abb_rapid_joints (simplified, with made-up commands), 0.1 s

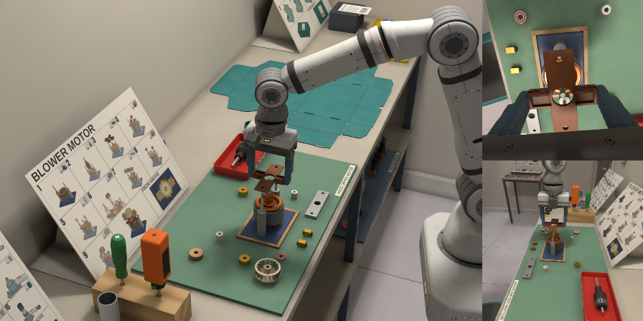R joints -5 15 101 0 64 -71, 549 40 160, 0 0 -100, 97 -25 0, 77. Torso joints 344. Camera 421 1345 1067, 12 -82 -55, -99 -14 0
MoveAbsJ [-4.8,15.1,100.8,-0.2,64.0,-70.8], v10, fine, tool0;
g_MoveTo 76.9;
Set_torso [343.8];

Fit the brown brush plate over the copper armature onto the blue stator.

MoveAbsJ [-4.8,15.6,101.8,-0.2,62.4,-70.8], v80, fine, tool0;
g_MoveTo 67.0;
